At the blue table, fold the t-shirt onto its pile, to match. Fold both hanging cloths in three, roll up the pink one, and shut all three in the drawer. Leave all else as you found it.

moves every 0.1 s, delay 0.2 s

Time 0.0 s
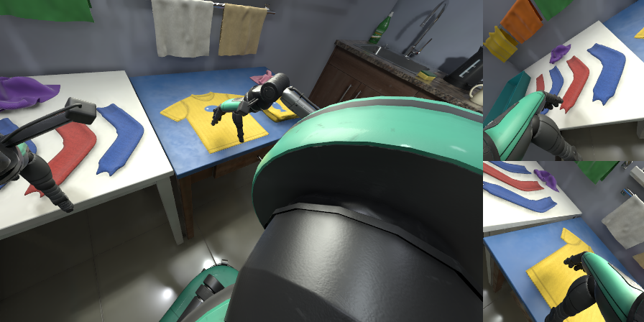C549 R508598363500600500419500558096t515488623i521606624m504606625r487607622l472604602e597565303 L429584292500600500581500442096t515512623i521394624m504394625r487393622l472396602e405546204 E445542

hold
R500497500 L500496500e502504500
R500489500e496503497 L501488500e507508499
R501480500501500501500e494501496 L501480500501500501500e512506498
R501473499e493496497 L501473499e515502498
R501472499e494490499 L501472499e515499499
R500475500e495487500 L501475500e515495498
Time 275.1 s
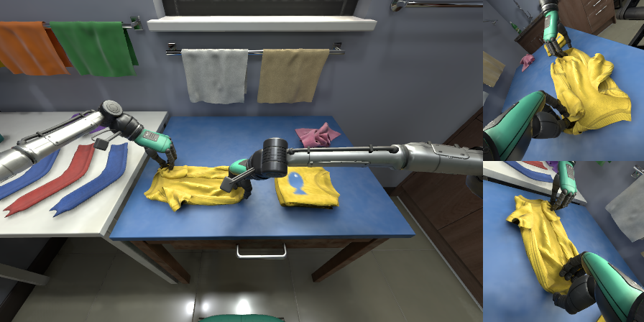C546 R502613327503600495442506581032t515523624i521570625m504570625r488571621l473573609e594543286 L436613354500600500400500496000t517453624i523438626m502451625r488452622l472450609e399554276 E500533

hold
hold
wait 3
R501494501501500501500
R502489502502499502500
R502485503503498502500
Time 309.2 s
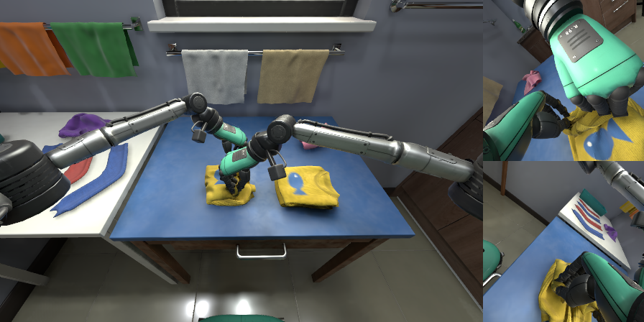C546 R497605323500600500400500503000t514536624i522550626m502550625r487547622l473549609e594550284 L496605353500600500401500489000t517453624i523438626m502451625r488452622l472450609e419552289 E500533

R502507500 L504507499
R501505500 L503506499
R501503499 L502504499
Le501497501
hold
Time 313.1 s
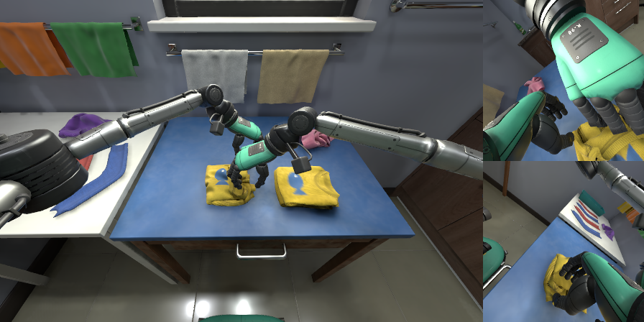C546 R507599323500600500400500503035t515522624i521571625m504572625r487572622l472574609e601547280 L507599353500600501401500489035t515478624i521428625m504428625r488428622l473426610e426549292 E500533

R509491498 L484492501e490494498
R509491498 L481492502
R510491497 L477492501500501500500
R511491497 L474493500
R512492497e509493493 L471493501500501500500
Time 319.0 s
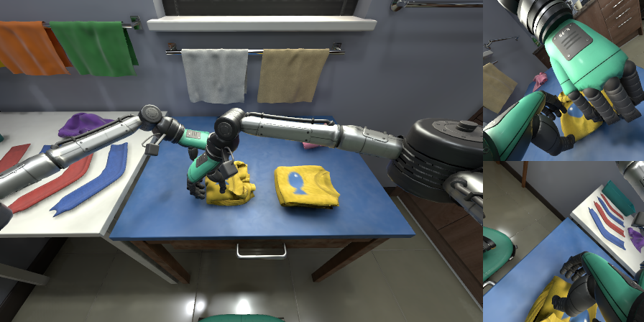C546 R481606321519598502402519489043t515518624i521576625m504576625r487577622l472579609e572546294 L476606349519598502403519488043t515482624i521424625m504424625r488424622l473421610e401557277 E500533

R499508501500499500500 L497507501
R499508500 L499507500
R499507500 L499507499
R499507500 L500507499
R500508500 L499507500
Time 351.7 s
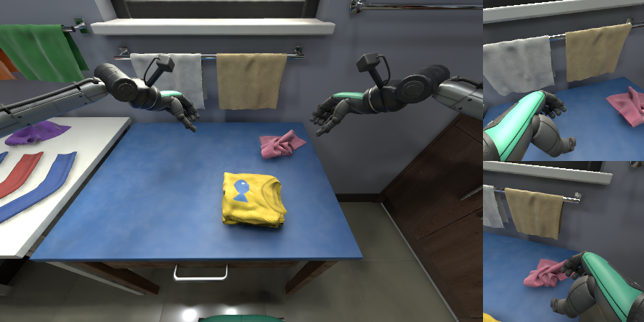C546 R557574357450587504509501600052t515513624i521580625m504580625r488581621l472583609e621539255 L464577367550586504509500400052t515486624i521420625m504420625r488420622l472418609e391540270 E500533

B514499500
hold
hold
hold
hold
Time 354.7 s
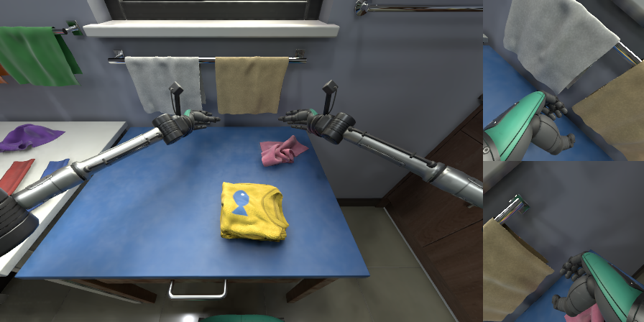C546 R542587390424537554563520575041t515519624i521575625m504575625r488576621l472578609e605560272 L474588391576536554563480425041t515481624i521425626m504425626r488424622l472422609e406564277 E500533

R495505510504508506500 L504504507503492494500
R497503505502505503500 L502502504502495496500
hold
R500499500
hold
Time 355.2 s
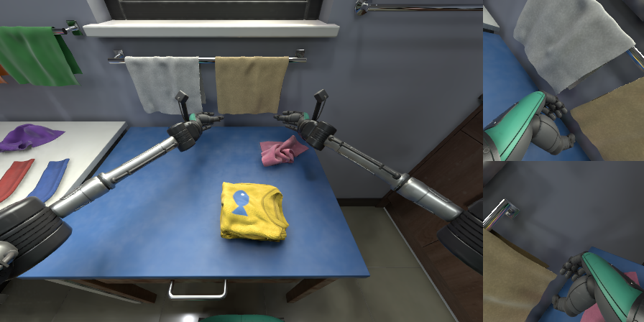C546 R539589396429525566571524567041t515519624i521575625m504575625r488576621l472578609e597570274 L476590396571524566570476433041t515481624i521425626m504425626r488424622l472422609e413572277 E500533

hold
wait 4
R499500505 L500501507
R499500511 L500502513
R499501514 L501502517
R500501513 L501502516
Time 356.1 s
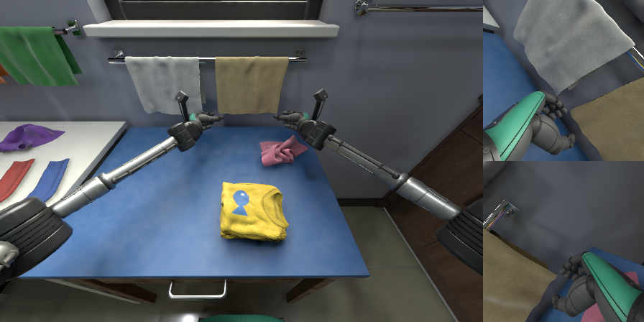C546 R540589397430525567571524566041t515519624i521575625m504575625r488576621l472578609e596570274 L476590397571524566570476433041t515481624i521425626m504425626r488424622l472422609e414573278 E500533

R500501511 L501501514
R500500510 L500500512
R499501509 L500501511
R499501508 L500502510
R500500507 L501501509
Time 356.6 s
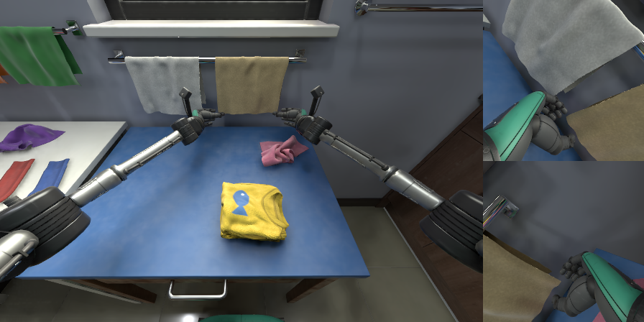C546 R539590402430525567571524566041t515519624i521575625m504575625r488576621l472578609e591569278 L477591404571524566570476433041t515481624i521425626m504425626r488424622l472422609e420571282 E500533

R499499506 L501500507
R498500505 L502500505
R496501504e495497504 L503501505
R494500503e495498504 L506500504
R493499503e494499504 L508500503
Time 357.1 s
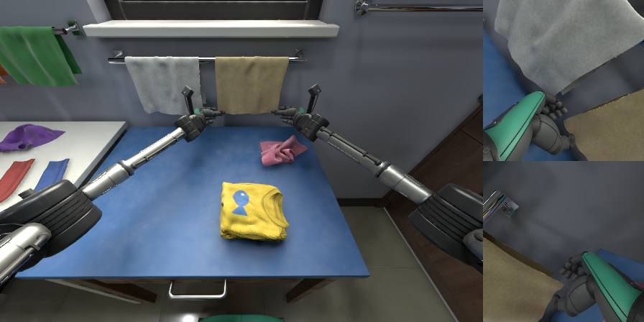C546 R539590407429525566571524566041t515519624i521575625m504575625r488576621l472578609e588568281 L477592409571524566570476433041t515481624i521425626m504425626r488424622l472422609e425570284 E500533

R491500502e493501503 L508500502
R490500501e493501503 L509500502
R493500500e495501501
Re498500500
hold
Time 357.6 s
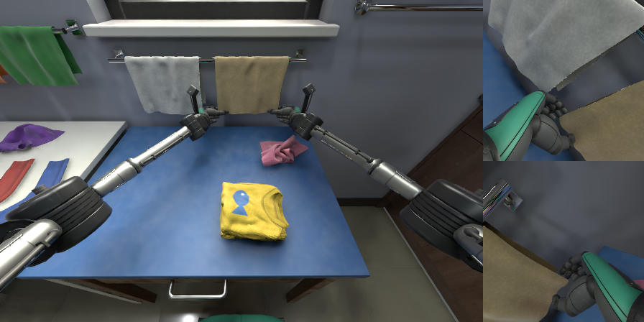C546 R535590408430525566571524566041t515519624i521575625m504575625r488576621l472578609e585568282 L480593410571524566570476433041t515481624i521425626m504425626r488424622l472422609e429569286 E500533

L501500499
hold
hold
Rt500504500i500495500m500496500r500495500l500496500 Lt500495500i500506500m500506500r500505500l500506500
hold
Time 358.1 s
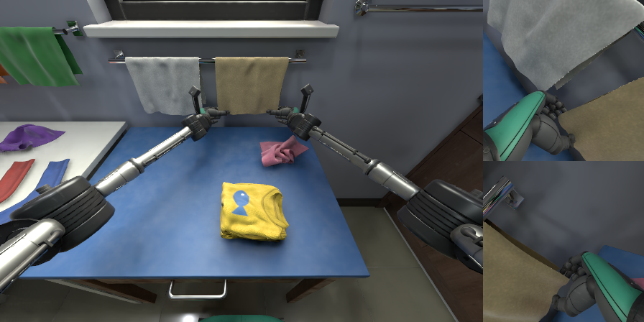C546 R534590408430525567571524566041t515519624i521575625m504575625r488576621l472578609e584568283 L482593411571524566570476433041t515481624i521425626m504425626r488424622l472422609e430569286 E500533

Rt500504500i500495500m500496500r500495500l500496500 Lt500495500i500506500m500506500r500505500l500506500
R500499500t500503500i500495500m500496500r500495500l500496500 L500499500t500496500i500506500m500506500r500505500l500505500
Rt500503500i500495500m500496500r500495500l500495500 Lt499496500i500506500m500506500r500505500l500505500
Rt500503500i500495500m500496500r500495500l500495500 Lt499496500i500506500m500506500r500505500l501505500
Rt500503500i500495500m500496500r500495500l500495500 Lt500495500i500506500m500506500r500505500l501505500
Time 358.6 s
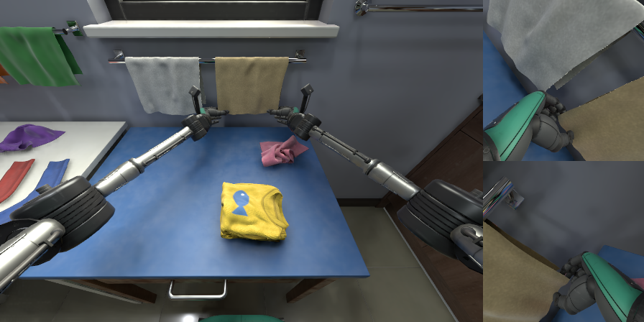C546 R534590408430525567571524566030t515524624i521568625m504569625r488568621l472572609e584568283 L482593411571524566570476433026t516475624i521434626m504433626r488432622l472431609e430569286 E500533

Rt500503500i500495500m500496500r500495500l500494500 Lt500495500i500506500m500506500r500505500l500505500
Rt499503500i500495500m500496500r500495500l500494500 Lt500495500i500506500m500506500r500505500l500505500
Rt499503500i500495500m500496500r500495500l501494500 Lt500495500i500507500m500506500r500505500l500505500
Rt500504500i500495500m500496500r500495500l501494500 Lt500495500i500507500m500506500r500505500l500505500
Rt500504500i500495500m500495500r500495500l500494500 Lt500495500i500507499m500506499r500505500l500505500
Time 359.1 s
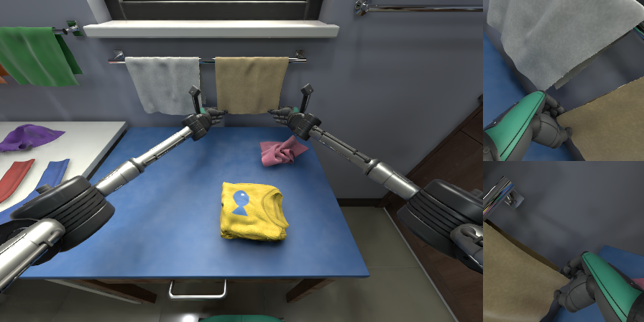C546 R534590408430525567571524566018t515528624i521560625m504563625r488561621l472563609e584568283 L482593411571524566570476433010t515468625i521443626m504443626r488440622l472439609e430569286 E500533

Rt500504500i500495500m500495500r500495500l500494500 Lt500495500i500507498m500506499r500505500l500505500
Rt500504500i500494500m500495500r500495500l500495500 Lt500495500m500506500r500505500l500505500
Rt500504500m500495500r500496500 Lt500493500r500505500l500505500
Rt500504500i500494498m500495500r500495500l500494500 Li500502499m500501499r500506500l500505500
Rt500504500m500495500r500495500 Lt502481494i499509497m501505497
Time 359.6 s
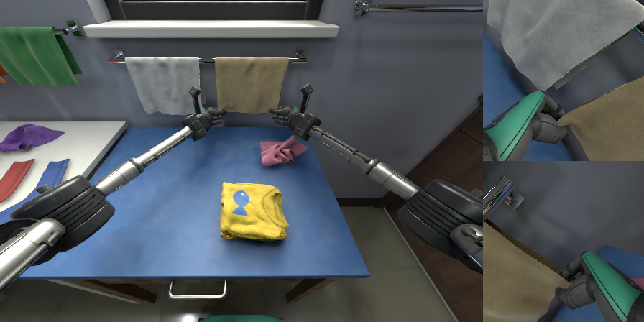C546 R534590408430525567571524566007t515533624i521553626m504556625r488553622l472555610e584568283 L482593411571524566570476433000t515464625i522450626m504450626r488447622l472446609e430569286 E500533

Rt500505500i500497499m500495500 Lt504468485i497517492m501510494
Rt500506500m500495500 Lt506459477i496524488m502513493
Rt500506500 Lt506461478
Rt501508500
Rt501511497i499496498m500497498
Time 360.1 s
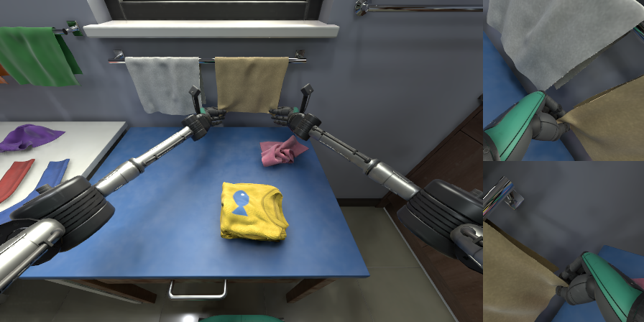C546 R534590408430525567571524566000t514537625i522550625m504548626r488547622l472549610e584568283 L482593411571524566570476433000t513457624i523450626m502451626r488453622l472451609e430569286 E500533

Rt503524490i498488495m500493496 Lt507465480
Rt505536481i497480491m501489494
Rt506540478i497477489m502488493
R500499499t506538479m502489494 L500499499
hold
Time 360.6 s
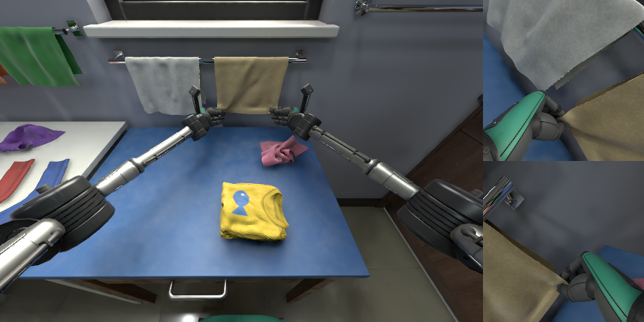C546 R534590408430525567571524566000t514542624i522550626m503547625r488547622l472549610e584568283 L482593411571524566570476433000t512455623i522451625m501449627r488453622l472451609e430569286 E500533

hold
R500499500
L500499500
hold
R500499499 L500498499
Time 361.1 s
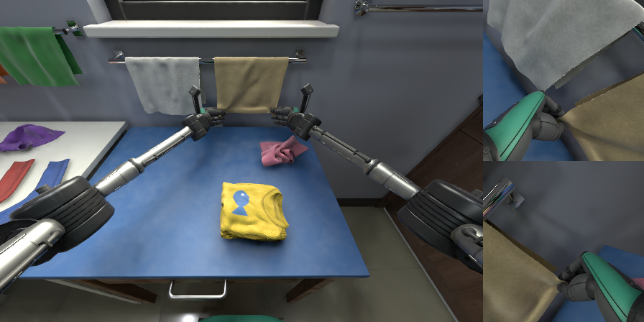C546 R534590408430525567571524566000t515543624i522550626m505548626r488547622l472549610e585568283 L482593410571524566570476433000t512455623i522451625m501449627r488453622l472451609e430569286 E500533

hold
R500499499
hold
R500499499 L500499499
R500498499
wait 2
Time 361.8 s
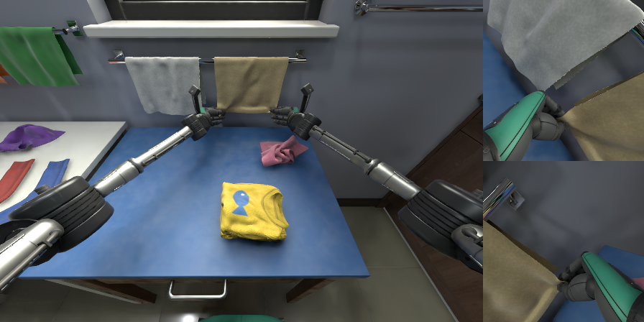C546 R534590408430525567571524566000t515543624i522550626m505548626r488547622l472549610e585568282 L482592410571524566570476433000t512455623i522451625m501449627r488453622l472451609e429569286 E500533

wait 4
L499499500
hold
hold
L500499499
hold
R500499498 L500499498
R499499492499500501500 L500498491499500500500
R499498486497500501500 L501497483497500500500
R499496482496500500500 L501495478496500500500
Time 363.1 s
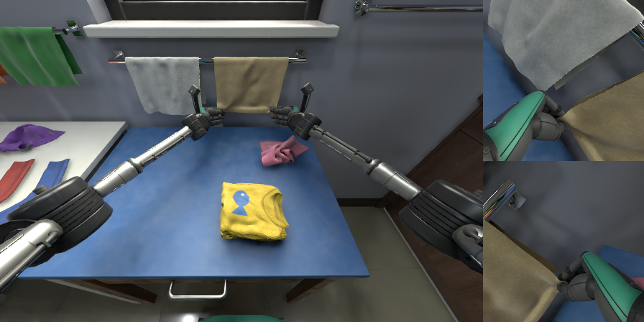C546 R534589407429525566571524566000t515543624i522550626m505548626r488547622l472549610e585568282 L482592410571524566570476433000t512455623i522451625m501449627r488453622l472451609e429569286 E500533

R498494481495500500500 L502493477495500500500
R498495481495500500500e515494495 L502492478495500500500e481497494
R498494481495500500500 L502491478495500500500
R499493481495500500500 L501490478494500500500
R499491481494499500500 L501488478494501500500
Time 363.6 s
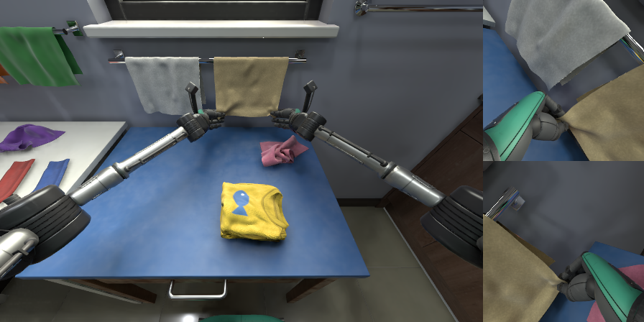C546 R533588398430529565571529564000t515543624i522550626m505548626r488547622l472549610e592567279 L482589399571529565571471436000t512455623i522451625m501449627r488453622l472451609e420570282 E500533

R500488480494499500500 L500486478494501500500
R500486479494500500500 L500484477494500500500
R500482478493500500500 L501481477493500500500e486489498
R499478477493500500500 L501478476493501500500
R499474477493499500500e513483497 L500475477492501501500
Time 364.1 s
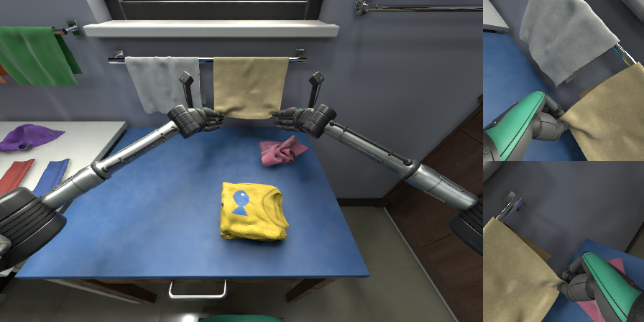C546 R533583388430536562571536560000t515543624i522550626m505548627r488547622l472549610e599564276 L482583387571535561571464439000t512455623i522451625m501450627r488453622l472451609e412568279 E500533

R500473476492499500500 L500473477492500501500
R500471477492499500500 L500471478493500500500
R500471478492500500500 L500471478493501500500
R500470481493500500500 L500472480493501500500
R499470482494500500500 L501472482493500500500e497484504
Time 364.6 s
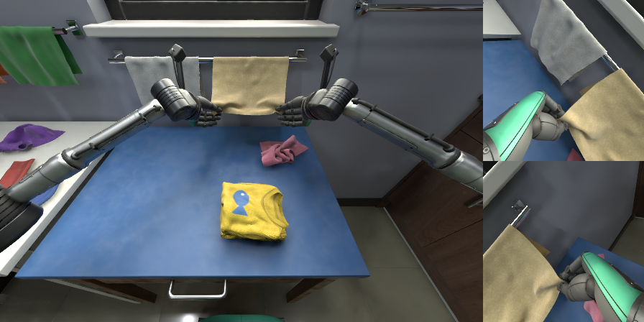C546 R533571375430544556571543555000t515543624i522550626m505548627r488547622l472549610e605557274 L482570376571543556571457444000t512455623i522451625m501450627r488453622l472451609e407562279 E500533

R500471484494499500500 L501472484493500500500
R500472485494499500500 L500471485494500500500
R500473486494500500500 L500472486494501500500
R499472486494500500500e499484505 L500473486494501500500
R499471487494500500500 L500471487494500500500
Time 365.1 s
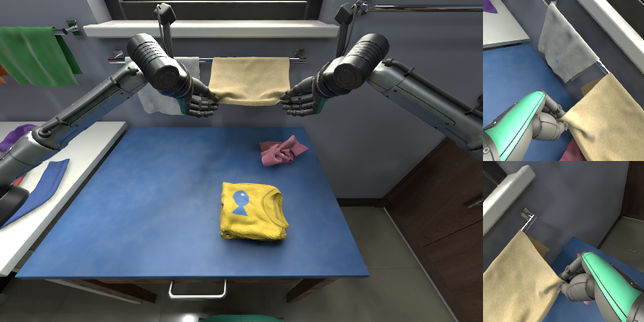C546 R533557367430549551571549551000t515543624i522551626m505549627r488547622l472549610e607551274 L482557367571549551571451449000t512455623i522451625m501450627r488453622l472451609e405555281 E500533

R500471488494500500500 L501471488494500500500
R500471489495500500500 L501471489495500500500
R500472490495499500500 L500472490495500501500
R500472490496499500500 L500472490496500500500e505482506
R500473491496500500500 L500473491497500500500e504482505
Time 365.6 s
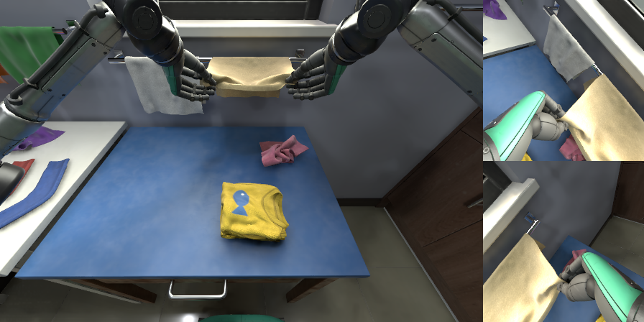C546 R533542360430554546571554545000t515544624i522551626m505549627r488547622l472549610e605544277 L482543360571554546571446454000t512455623i522451625m501450627r488453622l472451609e408548284 E500533

R500473491497500500500 L499474492497500500500
R499474492497500500500 L500473492497500500500
R500474493497500500500 L500474493497500500500
R500475493 L500475493
R500475494498500500500e495484503 L500475494498500500500
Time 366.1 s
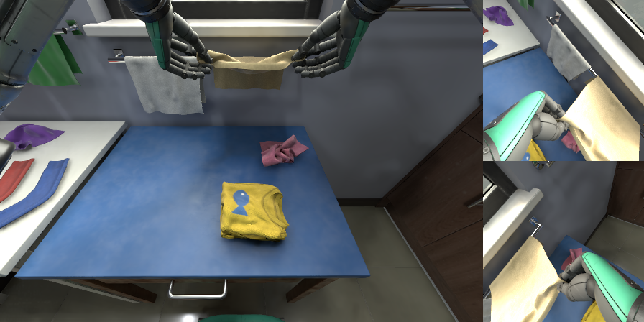C546 R533529356430557543571556542000t515544624i522551626m505549627r488547622l472549610e603537280 L482529356571556542570443457000t512455623i522451625m501450627r488453622l472451609e411540287 E500533

R500475494498500500500 L500474494498500500500e503479501
R500475495 L500475495e501475499
R500478495499500500500 L499477495e500479498
R499485497 L500485497
hold
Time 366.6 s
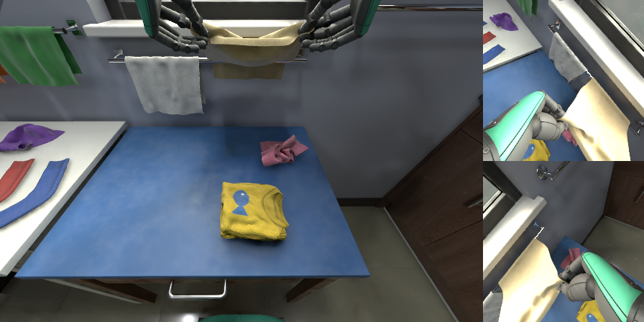C546 R533518353430558541571558541000t515544624i522551626m505549627r488547622l472549610e600530282 L482518353571558541571442459000t512455623i522451625m501450627r488453622l472451609e413531288 E500533

hold
L500500500
hold
hold
hold
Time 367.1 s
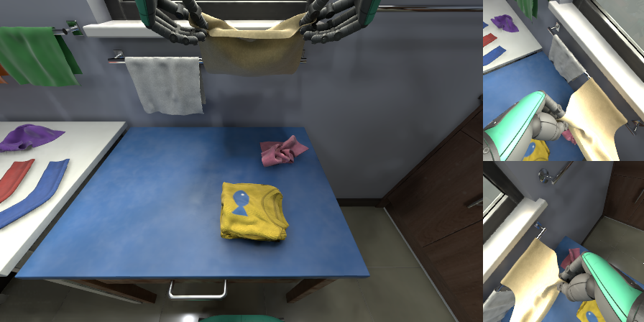C546 R533514352430558541571558540000t515544624i522551626m505549627r488547622l472549610e598528282 L482514352571558541571442459000t512455623i522451625m501450627r488453622l472451609e413528288 E500533

hold
hold
hold
hold
hold
